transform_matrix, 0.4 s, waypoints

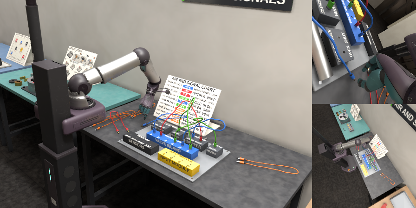R 507 -28 880, -14 21 -97, -84 -55 1, 13, tips 16 28 124, 15 67 125, 6 43 74, -10 40 66, -21 39 59. Base. Camera -755 -1230 1726, 69 61 -40, 67 -74 2
matrix: 0.527 -0.838 -0.142 0.507 -0.812 -0.546 0.208 -0.028 -0.252 0.006 -0.968 0.880; gripper: 0.013; thumb: 0.016 0.028 0.124; index: 0.015 0.067 0.125; middle: 0.006 0.043 0.074; ring: -0.010 0.040 0.066; little: -0.021 0.039 0.059
base: 0.000 0.000 0.000

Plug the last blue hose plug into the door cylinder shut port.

matrix: 0.527 -0.838 -0.140 0.507 -0.812 -0.546 0.209 -0.027 -0.252 0.004 -0.968 0.871; thumb: 0.016 0.027 0.124; index: 0.015 0.067 0.126; middle: 0.006 0.044 0.074; ring: -0.010 0.040 0.065; little: -0.021 0.039 0.060
